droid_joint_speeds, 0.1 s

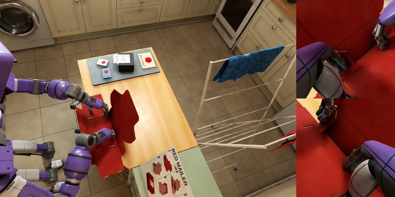R joints 67 38 -60 113 29 -69 41, 493 -67 817, 2 0 -100, 92 40 2, 63, tips 15 7 124, 21 85 126, 4 85 126, -12 86 122. L joints 45 29 -29 118 27 -74 28, 495 88 842, 3 -18 -98, -96 26 -8, 61, tips 15 -8 125, 21 -84 125, 4 -85 125, -13 -86 122. Torso joints 415. Base. Camera 486 -489 1986, 26 45 -86, 94 -33 11

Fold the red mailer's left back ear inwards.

[0.00, 0.00, 0.00, 0.00, 0.00, 0.00, 0.00, 0.38, 0.005, 0.011, -0.006, 0.000, 0.000, 0.000, 0.000, 0.000, 0.000, 0.000, 0.000, 0.000, 0.12, -0.44, -0.31, -0.22, -0.89, -0.27, 0.40, 0.35, 0.000, 0.000, 0.000, 0.000, 0.000, 0.000, 0.000, 0.000, 0.000, 0.000, 0.000, 0.000, 0.000, 0.000, 0.000, 0.00]
